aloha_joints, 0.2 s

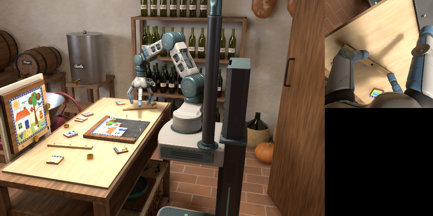R joints 93 -61 30 95 -8 55 -44, 422 -359 897, 4 7 -100, 95 31 6, 79, tips 0 -49 158, 124 0 138, 0 49 158, -124 0 138. Torso joints 571. Base. Camera -165 1301 1510, 24 -90 -35, -97 -26 0
[1.620, -1.065, 0.521, 1.661, -0.136, 0.956, -0.762, 0.49, 0.000, -0.049, 0.158, 0.124, 0.000, 0.138, 0.000, 0.049, 0.158, -0.124, 0.000, 0.138, 0.571, 0.000, 0.000, 0.000]

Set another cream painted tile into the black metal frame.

[1.589, -0.902, 0.589, 1.549, -0.119, 1.012, -0.616, 0.49, 0.000, -0.048, 0.158, 0.124, 0.000, 0.138, 0.000, 0.050, 0.158, -0.125, 0.000, 0.137, 0.571, 0.000, 0.000, 0.000]
